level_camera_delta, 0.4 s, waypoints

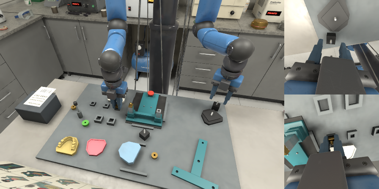R -112 529 499, 0 100 0, -98 0 22, 15. L 320 488 497, 0 100 1, -82 0 57, 46. Base. Camera 1445, 0 68 73, 100 1 0

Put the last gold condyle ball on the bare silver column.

R501488500500500500485 L500500500 B500500500
